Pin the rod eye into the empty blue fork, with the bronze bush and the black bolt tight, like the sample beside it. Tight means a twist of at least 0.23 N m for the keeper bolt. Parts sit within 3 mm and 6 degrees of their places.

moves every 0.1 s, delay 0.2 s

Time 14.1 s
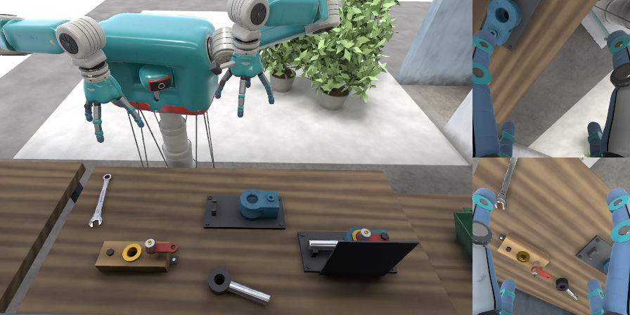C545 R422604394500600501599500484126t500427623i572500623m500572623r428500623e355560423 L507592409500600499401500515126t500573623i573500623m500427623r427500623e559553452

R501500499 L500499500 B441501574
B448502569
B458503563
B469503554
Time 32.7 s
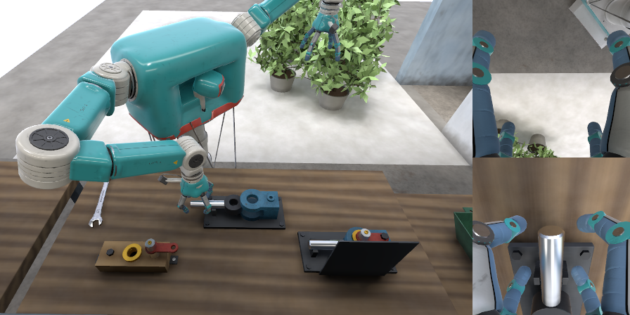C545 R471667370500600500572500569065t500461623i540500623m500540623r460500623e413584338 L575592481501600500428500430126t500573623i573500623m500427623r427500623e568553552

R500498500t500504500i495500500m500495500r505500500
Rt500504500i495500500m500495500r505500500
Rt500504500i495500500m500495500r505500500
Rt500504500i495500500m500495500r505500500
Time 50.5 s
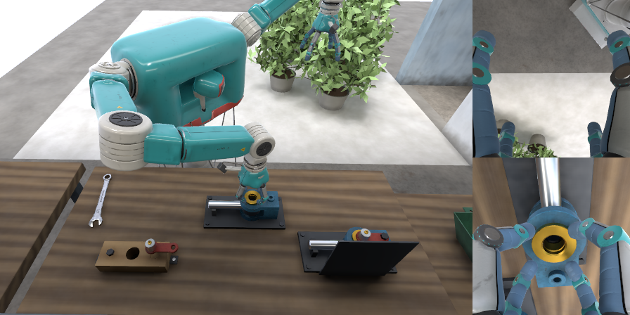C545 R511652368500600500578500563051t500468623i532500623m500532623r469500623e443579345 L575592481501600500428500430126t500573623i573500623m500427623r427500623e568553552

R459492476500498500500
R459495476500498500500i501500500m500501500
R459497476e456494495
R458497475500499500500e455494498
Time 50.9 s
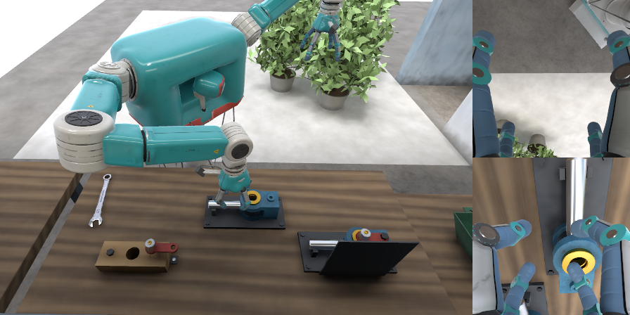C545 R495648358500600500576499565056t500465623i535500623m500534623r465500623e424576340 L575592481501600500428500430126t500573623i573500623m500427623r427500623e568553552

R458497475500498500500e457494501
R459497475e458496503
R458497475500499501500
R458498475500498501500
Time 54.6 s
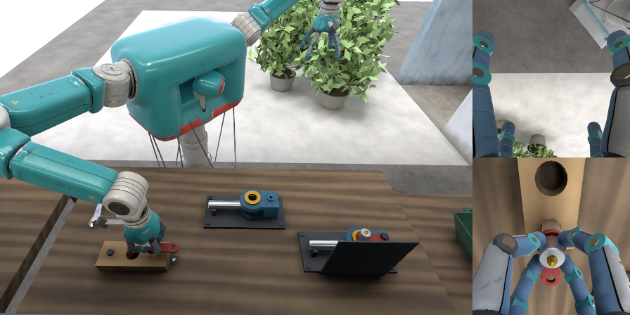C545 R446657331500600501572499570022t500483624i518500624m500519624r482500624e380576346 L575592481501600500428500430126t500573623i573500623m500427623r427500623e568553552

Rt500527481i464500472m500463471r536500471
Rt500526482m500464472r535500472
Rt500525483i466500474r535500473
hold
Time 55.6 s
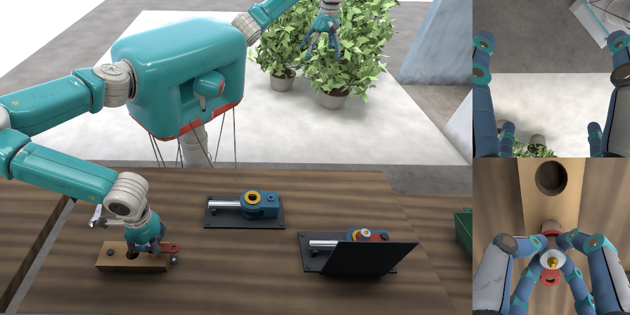C545 R446657330500600501572499570018t500486622i516500622m500517623r484500622e380576346 L575592481501600500428500430126t500573623i573500623m500427623r427500623e568553552

hold
R500495501
R500489501
R500482501
R500476501
R501470502
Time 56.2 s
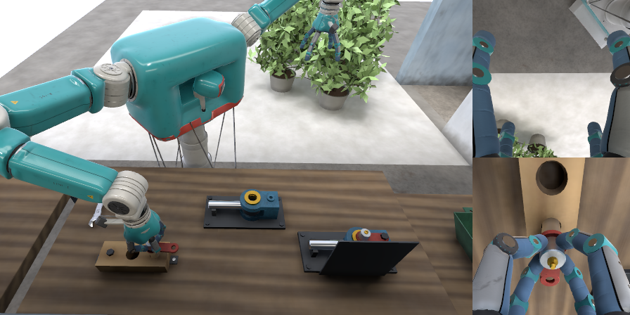C545 R446654330500600501572499570018t500486622i516500622m500517623r484500622e379574346 L575592481501600500428500430126t500573623i573500623m500427623r427500623e568553552

R503463503e498487505
R514464508
R529472517
R540481524500501501500
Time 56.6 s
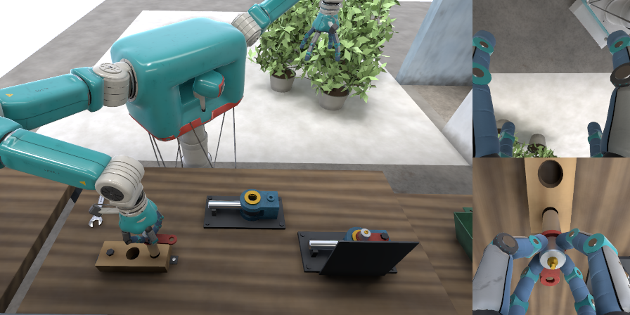C545 R447641331500600500572499570018t500486622i516500622m500517623r484500622e379570348 L575592481501600500428500430126t500573623i573500623m500427623r427500623e568553552

R545487526
R546491526
R545492526t500524484i466501474m500464471r534501473e545496491
R545493527e547496494
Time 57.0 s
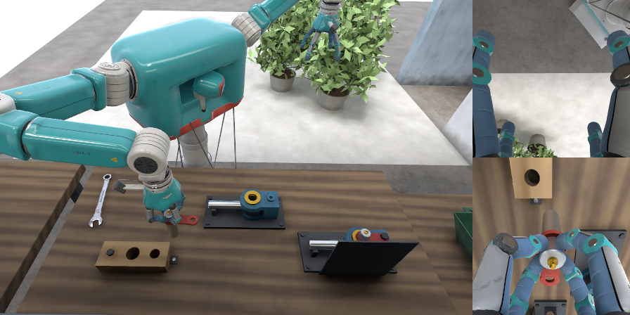C545 R465635341499600501572500569018t500486622i516500622m500517623r484500622e396569342 L575592481501600500428500430126t500573623i573500623m500427623r427500623e568553552

R546492527499500499500e548498497
R546492527e549497501
R545492527e549498504
R544493526e547499507
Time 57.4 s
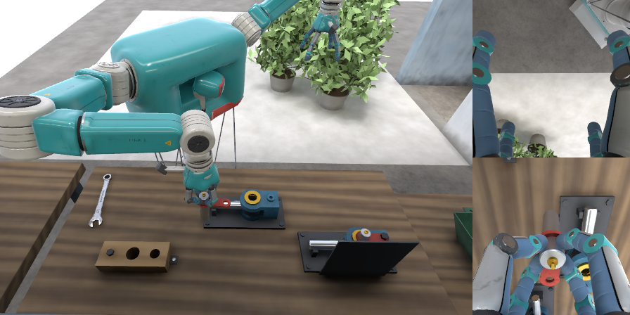C545 R483633352499600500572500569018t500486622i516500622m500517623r484500622e412568341 L575592481501600500428500430126t500573623i573500623m500427623r427500623e568553552

R541494524e545499510
R536495521e539500511
R530496518e532502510
R523498514e525501509
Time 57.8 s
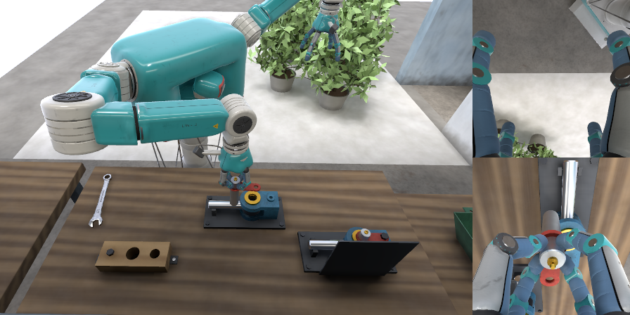C545 R502631363499600500572500569018t500486622i516500622m500517623r484500622e433568344 L575592481501600500428500430126t500573623i573500623m500427623r427500623e568553552

R516501510i466501474r534501473
R509502506i466501474r534501473
R503500503i466501474r534501473
Ri466501474r534501473
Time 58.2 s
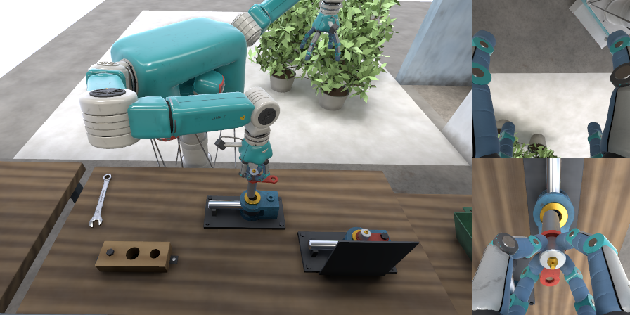C545 R514632370500600500572500569018t500486622i516500622m500517623r484500622e445569348 L575592481501600500428500430126t500573623i573500623m500427623r427500623e568553552

Ri466501474r534501473
Ri466501474r534501473
Ri466501474r534501473
Ri466502474r534502473
R498497501i466502474m500463470r534502473
Ri466502474r534502473
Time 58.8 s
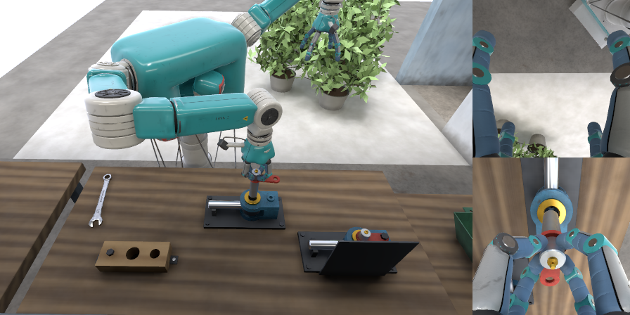C545 R514632370500600500572500569018t500486622i516500622m500517623r484500622e446569348 L575592481501600500428500430126t500573623i573500623m500427623r427500623e568553552

Ri466502474r534502473
Ri466502474r534502473
Ri466502474r534502473
R500498501i466502474r534502473
R499500501i466502474r534502473
R498502502499500499500i466502474r534502473
R498502502499500498500i466502474r534502473
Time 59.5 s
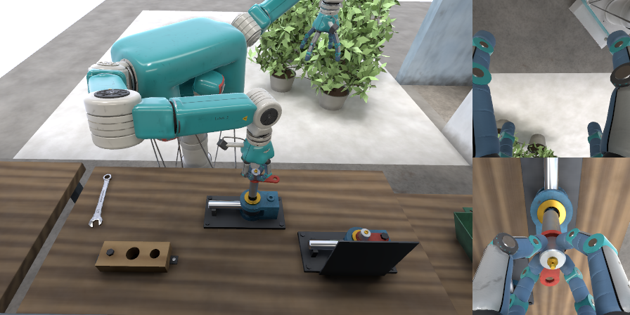C545 R514632370500600500572500569018t500486622i516500622m500517623r484500622e445569348 L575592481501600500428500430126t500573623i573500623m500427623r427500623e568553552

R499501502499499498500i466502474r534502473
R499501501i466502474r534502473
R499502501500500499500i466502474r534502473
R499503501i466502474r534502473
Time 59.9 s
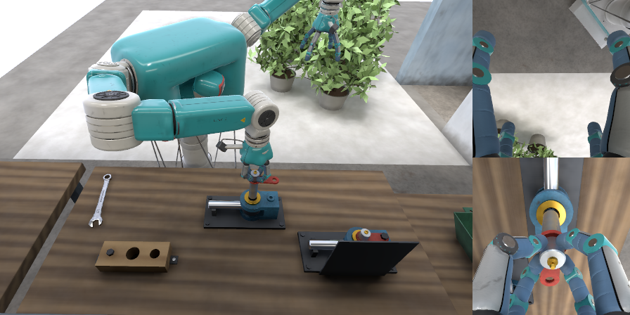C545 R514634370502600499572499570018t500486622i516500622m500517623r484500622e445570347 L575592481501600500428500430126t500573623i573500623m500427623r427500623e568553552

R499503501t500523485i466502474r534502473
R499503501i466502474m499463470r534502473
R499503501i466502475m499463470r534502474
R499503501i466502475m499463470r534502474
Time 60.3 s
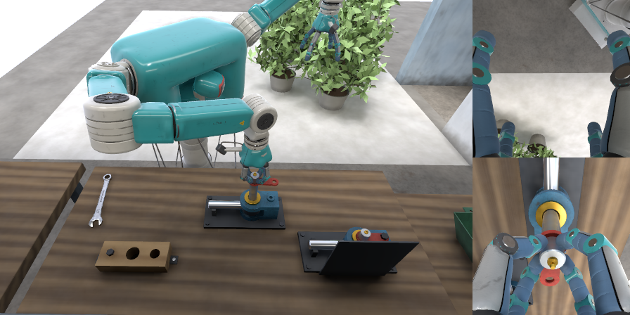C545 R514636370503600499572499569018t500486622i516500622m500517623r484500622e445571347 L575592481501600500428500430126t500573623i573500623m500427623r427500623e568553552

R500503501i466502474m499463470r534502473
R500503501i466502474m499463470r534502473
R499502501i466502474m499463470r534502473
R499502501i466502474m499463470r534502473
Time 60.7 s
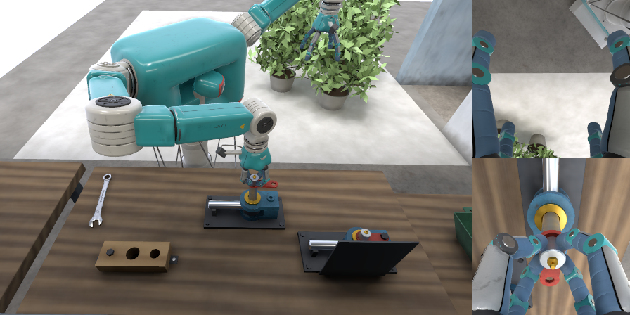C545 R514639370503600499572499570018t500486622i516500622m500517623r484500622e445572347 L575592481501600500428500430126t500573623i573500623m500427623r427500623e568553552

R499503500i466502474r534502473
R499503500i466502474r534502473
R500503501i466502474r534502473
R500503501i466502474m499463469r534502473
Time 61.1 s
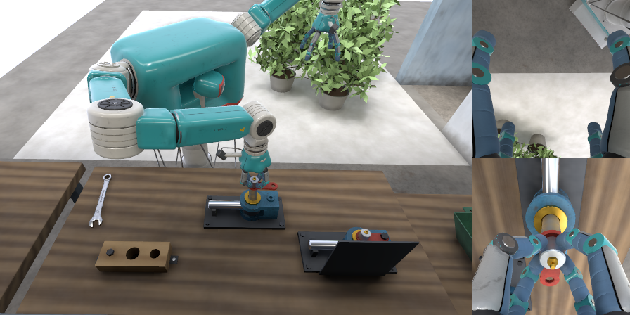C545 R514642370503600499572499569018t500486622i516500622m500517623r484500622e445574347 L575592481501600500428500430126t500573623i573500623m500427623r427500623e568553552

R499502501i466502474m499463469r534502473
R499503501i466503474m499463469r534502473
R500503501i466503474m499463469r534503473
R500503501i466503474m499463469r534503473
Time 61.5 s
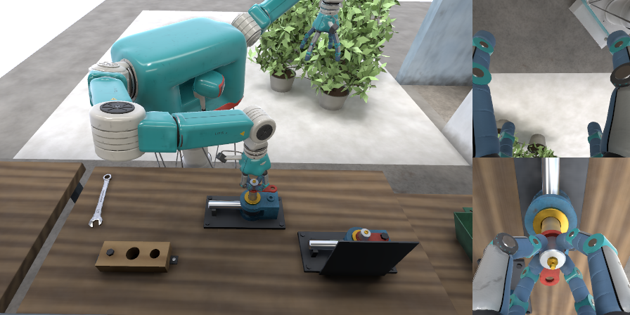C545 R514644370503600499572499569018t500486622i516500622m500517623r484500622e446575347 L575592481501600500428500430126t500573623i573500623m500427623r427500623e568553552

R499503501i466503474m499463469r534503473
R499503501i466503474m499463469r534503473
R500503501i467503474m499463469r534503473
R500503501i467503474m499463469r534503473e502500501
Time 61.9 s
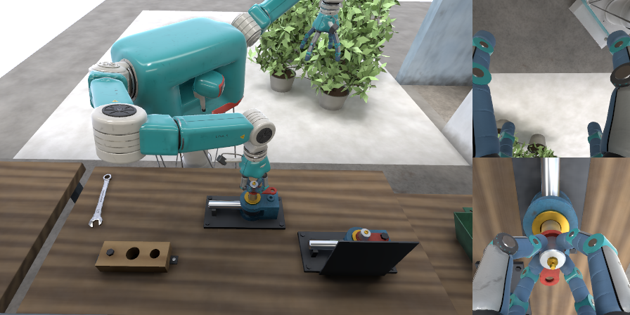C545 R514646370503600499572499569018t500486622i516500622m500517623r484500622e446576346 L575592481501600500428500430126t500573623i573500623m500427623r427500623e568553552

R499503501i467503474m499463469r534503473e502500501
R499503501i467503474m499463469r534503473e500500500
R499503501i467503474m499463469r534503473e501502500
R500503501i467503474m499463469r534503473
